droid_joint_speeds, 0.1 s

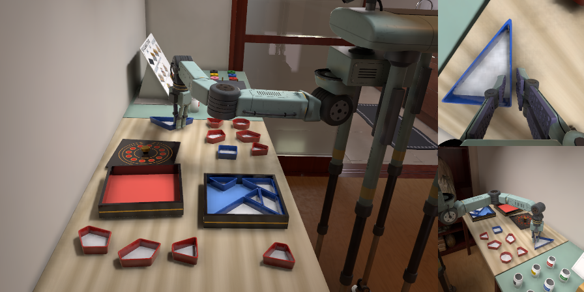R joints -14 93 86 88 89 89 63, 734 -297 25, 7 -7 -99, -68 72 -10, 18. Torso joints 578. Base. Camera 677 1177 621, -7 -90 -43, -100 6 4

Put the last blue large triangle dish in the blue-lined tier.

[0.00, 0.00, 0.00, 0.00, 0.00, 0.00, 0.00, 1.00, 0.000, 0.000, 0.000, 0.00]
